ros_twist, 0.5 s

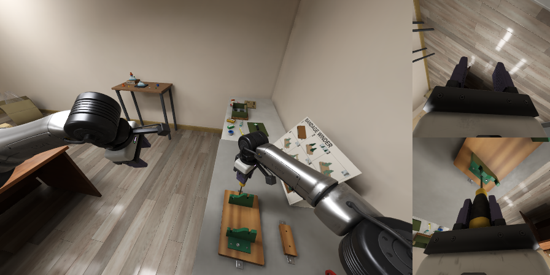R 621 75 190, 0 0 -100, -94 35 0, 31. L 404 352 369, 39 13 -91, -78 -48 -40, 52. Base. Head 29 37. Camera 237 42 653, 70 38 -60, 48 -88 0

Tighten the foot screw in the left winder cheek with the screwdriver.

right_twist: {linear: {x: -0.002, y: 0.000, z: 0.011}, angular: {x: 0.00, y: 0.00, z: 1.46}}
right_gripper: {position: 0.000}
left_twist: {linear: {x: 0.000, y: 0.000, z: 0.000}, angular: {x: 0.00, y: 0.00, z: 0.00}}
left_gripper: {position: 0.052}
cmd_vel: {linear: {x: 0.000, y: 0.000}, angular: {z: 0.000}}
head: {pan: 0.00, tilt: 0.00}
